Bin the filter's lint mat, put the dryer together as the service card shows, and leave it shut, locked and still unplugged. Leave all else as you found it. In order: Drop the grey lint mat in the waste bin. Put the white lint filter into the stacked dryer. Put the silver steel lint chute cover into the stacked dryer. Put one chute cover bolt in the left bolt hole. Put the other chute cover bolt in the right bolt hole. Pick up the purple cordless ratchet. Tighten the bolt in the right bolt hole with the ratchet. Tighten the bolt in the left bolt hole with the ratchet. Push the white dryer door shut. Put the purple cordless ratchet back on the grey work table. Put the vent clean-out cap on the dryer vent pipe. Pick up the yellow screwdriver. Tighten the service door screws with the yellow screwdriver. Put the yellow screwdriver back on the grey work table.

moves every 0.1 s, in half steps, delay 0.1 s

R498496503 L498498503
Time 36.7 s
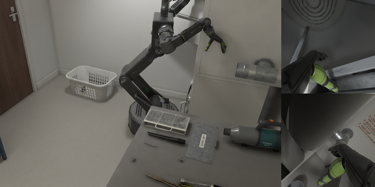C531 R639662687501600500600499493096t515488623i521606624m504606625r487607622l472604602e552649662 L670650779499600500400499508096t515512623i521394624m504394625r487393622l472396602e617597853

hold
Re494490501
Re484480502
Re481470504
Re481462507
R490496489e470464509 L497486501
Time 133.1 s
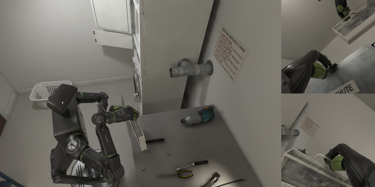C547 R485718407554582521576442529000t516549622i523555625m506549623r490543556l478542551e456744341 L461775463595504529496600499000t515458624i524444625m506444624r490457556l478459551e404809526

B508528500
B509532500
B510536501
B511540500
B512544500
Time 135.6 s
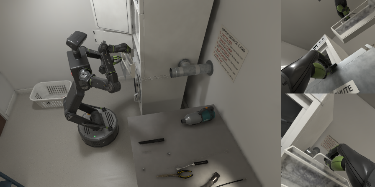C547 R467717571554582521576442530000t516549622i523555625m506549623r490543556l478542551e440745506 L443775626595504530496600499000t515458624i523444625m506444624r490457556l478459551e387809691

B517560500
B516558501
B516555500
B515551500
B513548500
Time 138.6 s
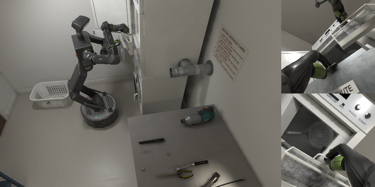C547 R462719648550585518580447528000t516549622i523555625m506549623r490543556l478542551e436737577 L436775693595504530497600499000t515458624i523444625m506444624r490457556l478459551e380809754

R506508586496508509500e505448559
R507508587497508511500e505452566
R506508586499508510500e507462574
R507508587499508510500e500460575
R509508586496508509500e498464579
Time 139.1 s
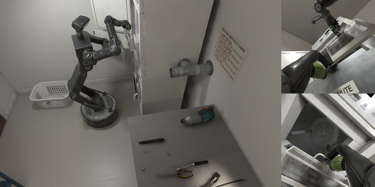C547 R465722671542590512587456523000t516549622i523555625m506549623r490543556l478542551e437724596 L436775693595504530497600499000t515458624i523444625m506444624r490457556l478459551e380809753

R513510585496508509500e500476582
R515510581498508508500
R526508572499506507500
R536508560499504507500
R544508546500504504500
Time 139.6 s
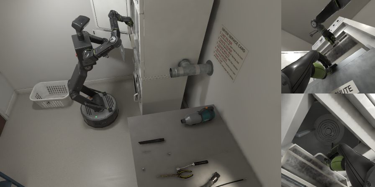C547 R471725693534594507592465518000t516549622i523555625m506549623r490543556l478542551e437720617 L436775693595504530497600499000t515458624i523444625m506444624r490457556l478459551e380809753

R552506535499502503500
R554504523
R552502515
R551502510
R550502509e499506519
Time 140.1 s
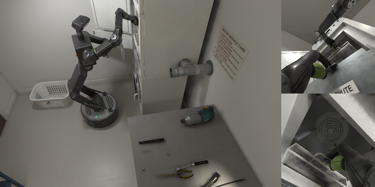C547 R485727701531595505593468517000t516549622i523555625m506549623r490543556l478542551e437723626 L436775693595504530496600499000t515458624i523444625m506444624r490457556l478459551e380809753

R548502508
R542500506
R535500506
R527500503
R517498502
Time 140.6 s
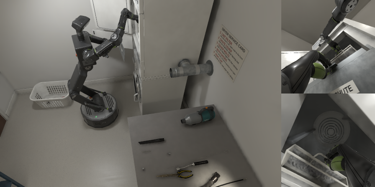C547 R498729703532595506593468517000t516550622i523555625m506549623r490543556l478542551e437725631 L436775693595504530497600499000t515458624i523444625m506444624r490457556l478459551e380809753

R508496502
hold
hold
hold
hold
